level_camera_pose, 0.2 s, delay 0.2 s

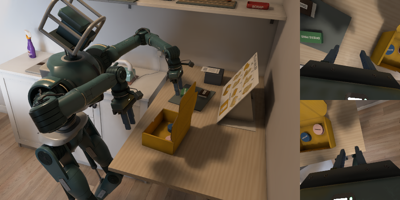R -61 629 884, 24 97 -10, -37 0 -93, 30. L 176 693 1294, 24 97 -9, -32 -1 -95, 65. Base. Camera 1726, 1 51 86, 100 -3 0
R485657471524597490463500407030 L544673573524597491468499405065 B500500500

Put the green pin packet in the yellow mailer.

R485657471524596490463500407030 L549676597524597493475500403105
